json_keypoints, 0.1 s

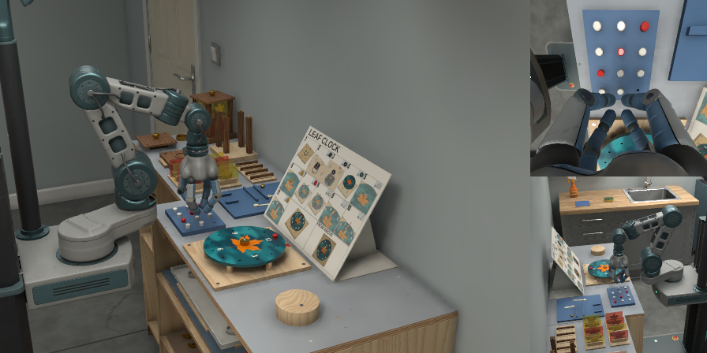R 387 51 67, 1 0 -100, 72 -69 1, 21, tips 0 -20 158, 20 0 158, 0 20 157, -20 0 157. Base. Camera -140 -1639 871, 37 85 -38, 92 -39 0
{"arm": {"points": [385.8, 51.6, 187.2, 372.0, 65.6, 67.0, 401.4, 37.3, 67.3], "thumb": [0.0, -20.2, 157.6], "index": [19.7, 0.0, 157.5], "middle": [0.0, 19.6, 157.4], "ring": [-19.8, 0.0, 157.3]}, "base": [0.0, 0.0, 0.000]}

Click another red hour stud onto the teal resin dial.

{"arm": {"points": [371.8, 70.0, 185.7, 357.3, 84.2, 65.7, 387.0, 55.7, 65.7], "thumb": [0.0, -20.5, 158.1], "index": [19.8, 0.0, 157.5], "middle": [0.0, 19.7, 156.9], "ring": [-20.0, 0.0, 157.1]}}
